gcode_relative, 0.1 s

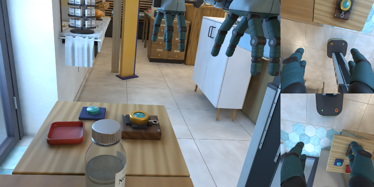R 410 -39 184, 0 0 -100, 0 100 0, 112, tips 19 -66 131, 19 66 131, -19 66 131, -19 -66 131. L 350 218 203, 0 0 -100, 0 -100 0, 112, tips 19 66 131, 19 -66 131, -19 -66 131, -19 66 131. Base. Camera 658 603 299, -25 -89 -38, -97 24 8

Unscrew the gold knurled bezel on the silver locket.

T1 G91 G1 X0.6 Y0.0 Z-0.4
T2 G91 G1 X0.4 Y0.0 Z0.4
